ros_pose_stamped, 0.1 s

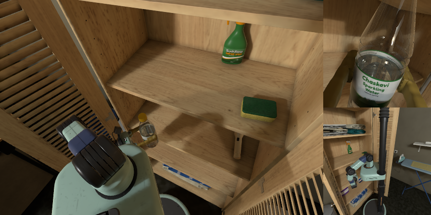R 270 -117 966, 18 -98 1, -98 -18 0, 57. Camera -128 -125 1611, 61 -9 -78, -28 -95 -11
pose: {position: {x: 0.2700, y: -0.1168, z: 0.9663}, orientation: {x: 0.542, y: -0.451, z: 0.544, w: 0.455}}
gripper: {position: 0.0566}

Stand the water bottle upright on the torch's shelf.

pose: {position: {x: 0.2701, y: -0.1166, z: 0.9473}, orientation: {x: 0.543, y: -0.452, z: 0.543, w: 0.454}}
gripper: {position: 0.0477}
